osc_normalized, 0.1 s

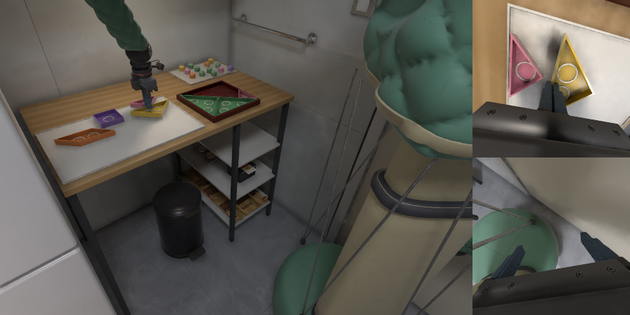R 22 -272 448, 40 -1 -92, -4 -100 -1, 110. L 398 806 883, 0 0 -100, -77 -64 1, 2. Base. Camera -589 511 1405, 79 -5 -62, -3 -100 4

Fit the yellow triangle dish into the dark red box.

[0.000, 0.000, 0.000, 0.000, 0.000, 0.000, -1.00, 0.023, -0.032, 0.078, -0.003, 0.001, 0.083, 1.00, 0.000, 0.000, 0.000]
